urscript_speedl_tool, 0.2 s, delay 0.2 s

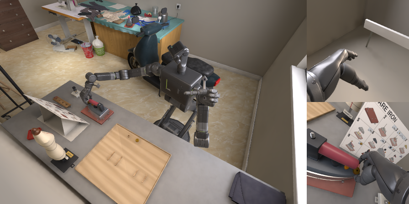R -526 983 879, 2 100 1, -59 2 -81, 15, tips 7 26 124, 23 66 125, 7 45 70, -10 42 62, -21 41 56. L 197 424 442, -80 -44 -40, -60 59 55, 96, tips 15 12 123, 21 -106 124, 4 -106 125, -13 -107 122, -28 -104 102. Base. Camera 1088, 2 74 67, 100 -3 0

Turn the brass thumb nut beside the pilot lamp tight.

speedl(in_tool([0.000, 0.000, 0.000, 0.00, 0.00, 0.00]), a=5) # right
rq_move(255) # right
set_thumb([0.048, 0.049, -0.009]) # right
set_index([-0.037, -0.055, -0.019]) # right
set_middle([0.000, 0.000, 0.000]) # right
set_ring([0.000, 0.000, 0.000]) # right
set_little([0.000, 0.000, 0.000]) # right
speedl(in_tool([0.000, 0.000, 0.000, 0.00, 0.00, 0.00]), a=5) # left
rq_move(0) # left
set_thumb([0.000, 0.000, 0.000]) # left
set_index([0.000, 0.000, 0.000]) # left
set_middle([0.000, 0.000, 0.000]) # left
set_ring([0.000, 0.000, 0.000]) # left
set_little([0.000, 0.000, 0.000]) # left
set_base([0.000, 0.000, 0.00])
